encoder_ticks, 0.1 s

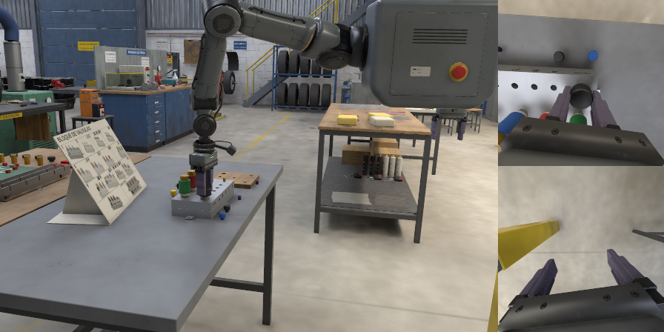R joints 102 44 -115 93 -73 7 139, 518 -289 205, 0 0 -100, 0 100 0, 94. L joints 56 121 -112 111 -36 0 149, 66 622 87, 0 0 -100, -95 30 0, 38. Torso joints 527. Base. Camera -1269 420 485, 97 5 -23, 5 -100 2
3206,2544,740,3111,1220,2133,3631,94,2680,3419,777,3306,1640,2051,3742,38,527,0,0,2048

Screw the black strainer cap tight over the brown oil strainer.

3206,2544,740,3112,1219,2133,3632,94,2678,3410,767,3302,1652,2048,3744,29,526,0,0,2048
